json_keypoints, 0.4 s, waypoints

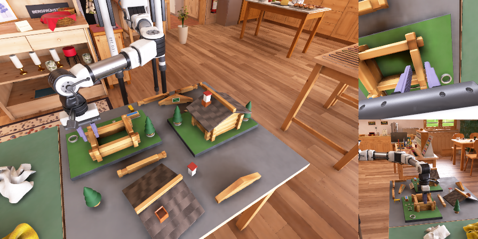R 785 -310 889, 1 0 -100, 16 -99 0, 30. Base. Camera 1313 -154 1372, -69 26 -67, 35 94 0
{"arm": {"points": [784.1, -310.4, 1009.4, 781.5, -285.6, 889.4, 789.3, -335.0, 889.4]}, "base": [0.0, 0.0, 0.000]}

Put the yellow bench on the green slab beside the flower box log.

{"arm": {"points": [742.9, -277.8, 1041.7, 739.6, -252.8, 921.8, 747.6, -302.2, 921.7]}, "base": [0.1, 0.1, 0.000]}
